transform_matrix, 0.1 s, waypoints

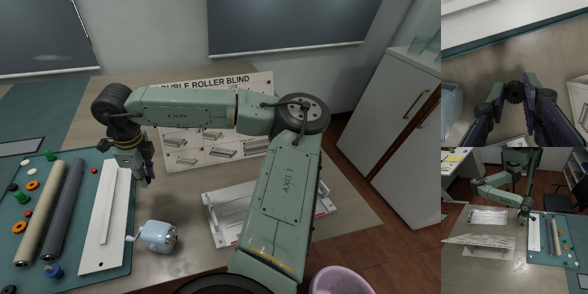R 596 229 859, 1 1 -100, 100 -3 1, 21. Base. Head 2 45. Camera 238 2 1345, 71 2 -70, 3 -100 0
matrix: 0.033 0.999 0.006 0.596 0.999 -0.033 0.008 0.229 0.009 0.006 -1.000 0.859; gripper: 0.021
base: 0.000 0.000 0.000
head: 0.031 0.780

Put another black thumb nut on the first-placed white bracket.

matrix: 0.102 0.995 0.007 0.599 0.995 -0.102 -0.001 0.171 0.000 0.007 -1.000 0.861; gripper: 0.000
base: -0.001 0.000 0.000
head: 0.033 0.781
